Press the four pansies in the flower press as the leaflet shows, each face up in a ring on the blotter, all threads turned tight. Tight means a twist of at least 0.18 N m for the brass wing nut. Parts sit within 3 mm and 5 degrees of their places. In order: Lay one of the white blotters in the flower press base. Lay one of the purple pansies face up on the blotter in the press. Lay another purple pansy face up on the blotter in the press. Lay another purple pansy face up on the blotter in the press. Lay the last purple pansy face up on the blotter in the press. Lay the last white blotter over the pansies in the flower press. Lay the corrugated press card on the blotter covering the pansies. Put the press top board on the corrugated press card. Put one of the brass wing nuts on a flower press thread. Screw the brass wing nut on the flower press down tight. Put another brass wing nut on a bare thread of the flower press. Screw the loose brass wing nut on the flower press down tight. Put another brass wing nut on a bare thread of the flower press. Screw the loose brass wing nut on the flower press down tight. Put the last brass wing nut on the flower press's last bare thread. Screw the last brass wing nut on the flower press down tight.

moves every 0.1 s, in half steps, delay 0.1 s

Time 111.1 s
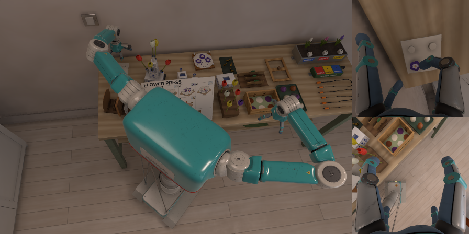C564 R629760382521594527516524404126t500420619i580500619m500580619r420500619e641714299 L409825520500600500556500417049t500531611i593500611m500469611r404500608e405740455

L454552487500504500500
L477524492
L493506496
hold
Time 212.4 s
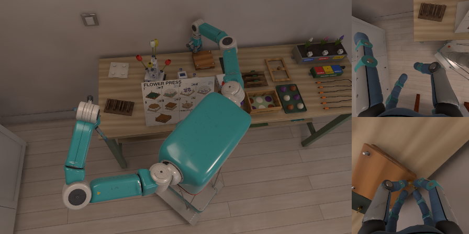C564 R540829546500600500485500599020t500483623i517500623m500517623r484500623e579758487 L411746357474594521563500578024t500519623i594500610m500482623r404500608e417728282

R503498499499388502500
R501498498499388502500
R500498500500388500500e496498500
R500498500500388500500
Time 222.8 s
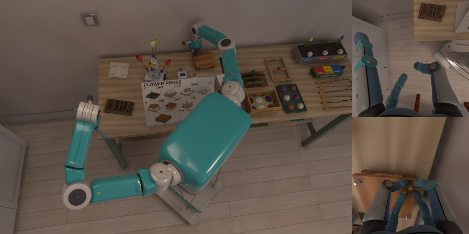C564 R540834546500600500564500577020t500483623i517500624m500517623r483500623e578760487 L411746357474594521563500578024t500519623i594500610m500482623r404500608e417728282

R501464498500498500500
R502470501502444501500
R500488500501406503500i500500499
R501498498499390502500i501500500
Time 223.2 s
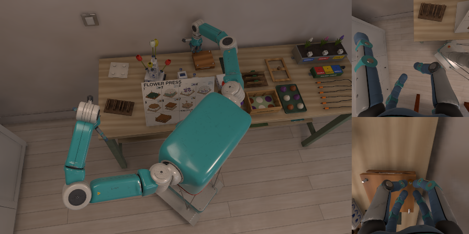C564 R540829546500600501546499589020t500483623i516500623m500517623r483500623e579758487 L411746357474594521563500577024t500519623i594500610m500482623r404500608e417728282

R503498499497388501500e496500500
R503498499499388502500
R500496500499388502500
R501498498500388500500
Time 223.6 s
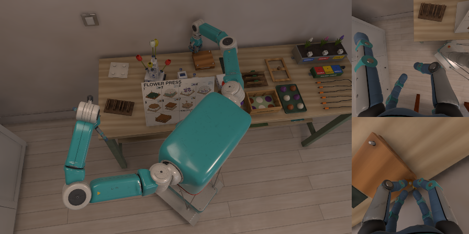C564 R540829546500600500454500589020t500483623i516500623m500517623r483500623e579759487 L411746357474594521563500577024t500519623i594500610m500482623r404500608e417728282

R501498498499388502500
R501496498499388502500
R501498498499388502500e498498499
R501498498499388502500
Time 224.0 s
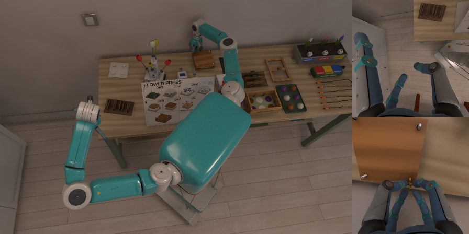C564 R540829546500600500406500535020t500483623i516500623m500517623r483500623e580760487 L411746357474594521563500577024t500519623i594500610m500482623r404500608e417728282

R500496500501388503500
R500498500499388502500
R503498499500388500500
R501506498500390500500
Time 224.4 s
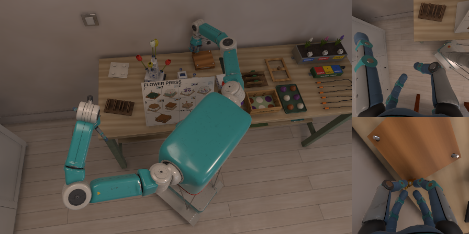C564 R540830546500600499412499453020t500483623i516500623m500517623r483500623e579760487 L412746357474594521563500577024t500519623i594500610m500482623r404500608e417728281

R503512499499396502500e497504498
R500510500499434502500
hold
R501496498
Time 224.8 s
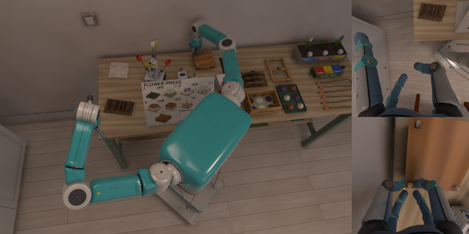C564 R540832547500600499454499411020t500483623i516500623m500517623r483500623e578761487 L411746357474594521563500578024t500519623i594500610m500482623r404500608e417728282

hold
hold
R500508500500548500500
R500516500501596498500
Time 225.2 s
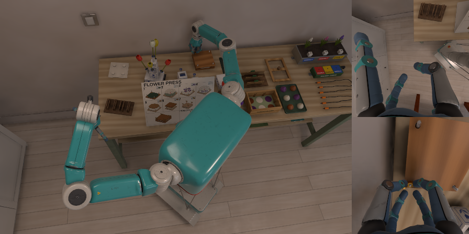C564 R540832546500600499449500414020t500483623i516500623m500517623r483500623e579761487 L411746357474594521563500577024t500519623i594500610m500482623r404500608e417728282

R501512498501612498500
R501502498501614498500
R501498498501616498500e501496498
R501498498501616498500
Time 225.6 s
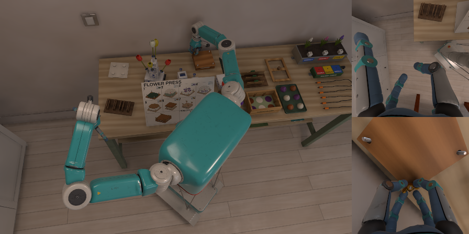C564 R540834546500600500402500480020t500483623i517500623m500517623r483500623e578763487 L412746357474594521563500577024t500519623i594500610m500482623r404500608e417728282

R500498500501614498500
R501498498501614498500e501494498
R501498498503616499500
R500496500503616499500
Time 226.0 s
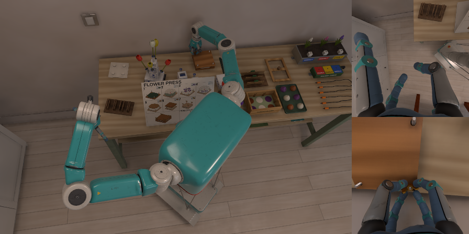C564 R540834546500600500421500562020t500483623i517500623m500517623r483500623e578762487 L411746357474594521563500577024t500519623i594500610m500482623r404500608e417728282

R501498498500616500500
R501498498500616500500
R500498500501616498500e493492500
R501498498501616498500
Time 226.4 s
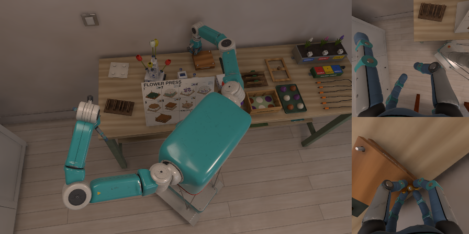C564 R540834546500600500508500600020t500483623i517500623m500517623r483500623e578761487 L412746357474594521563500577024t500519623i594500610m500482623r404500608e417728282

R501496498501614498500
R501494498500606500500i499500499
R500478500
R501464498500498500500
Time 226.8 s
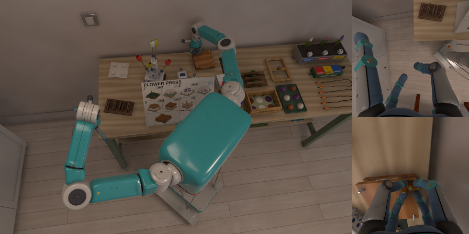C564 R540834546500600500568500573020t500483623i517500623m500517623r483500623e577761487 L411746357474594521563500577024t500519623i594500610m500482623r404500608e417728281

R501470498500448500500
R503488499500420500500
R503498499499408502500i500500501
R500498500499404502500e501500498
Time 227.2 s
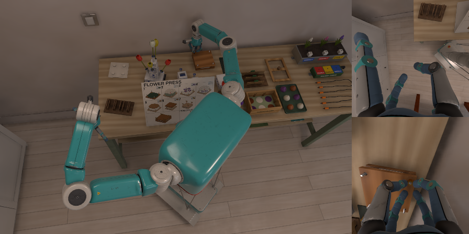C564 R540829546500600500524500597020t500483623i516500623m500517623r483500623e579759487 L411746357474594521563500577024t500519623i594500610m500482623r404500608e417728281

R501498498499404502500
R501498498499404502500
R503498499499404502500
R500498500499404502500e499498497
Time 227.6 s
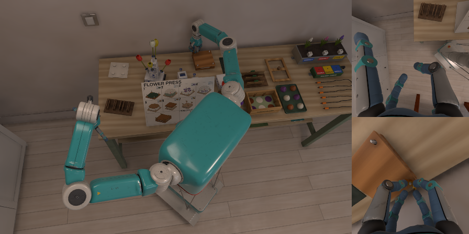C564 R540830546500600500453500588020t500483623i516500623m500517623r483500623e579759487 L411746357474594521563500578024t500519623i594500610m500482623r404500608e417728282

R500506500500406500500
R501514498502418501500
R504520498500486500500
R503518499500560500500
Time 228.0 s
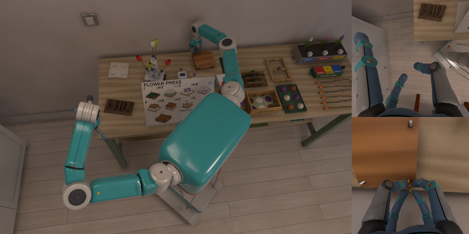C564 R540833546500600500419500558020t500483623i516500623m500517623r483500623e579761487 L411746357474594521563500577024t500519623i594500610m500482623r404500608e417728282

R500510500500596500500
R500502500501602498500e494494499
R501498498501600498500
R501498498501600498500
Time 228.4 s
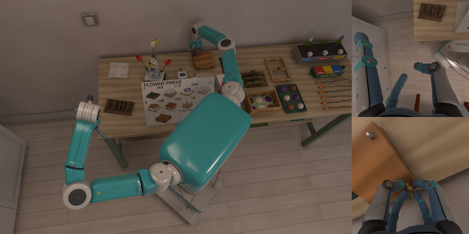C564 R540834547500600500470500595021t500483623i516500623m500517623r483500623e578761487 L411746357474594521563500577024t500519623i594500610m500482623r404500608e417728282

R501498498500602500500m500500501
R501498498501602498500
R500498500501600498500t500501499
R500494500501592498500m500499500
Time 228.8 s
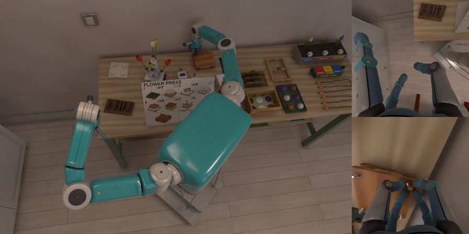C564 R540834546500600500552500586021t500483623i516500623m500517624r483500623e577761487 L411746357474594521563500577024t500519623i594500610m500482623r404500608e417728282

R501476498
R501456498502494501500t500499500i502500500m500501499r498500500
R502454501501440503500e511472502
R503464499499404502500t500498500
